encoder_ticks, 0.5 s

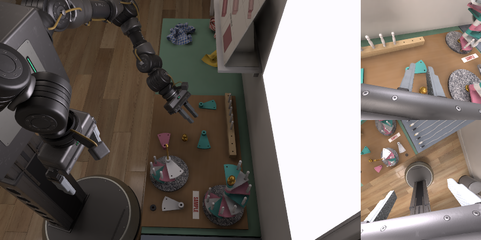R joints 154 14 -125 127 -40 41 -158, 368 -118 575, 0 0 -100, 0 -100 0, 110. L joints 13 62 -59 108 7 -28 61, 488 357 148, 75 -22 -63, -28 -96 0, 24. Torso joints 921. Base. Camera 651 -323 1140, -17 54 -82, 96 29 -1
3806,2209,628,3493,1597,2518,254,110,2195,2751,1372,3273,2127,1733,2741,24,921,0,0,2048

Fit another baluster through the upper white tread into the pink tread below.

3806,2209,628,3493,1597,2518,253,110,2204,2755,1428,3086,2105,1813,2847,24,921,0,0,2048
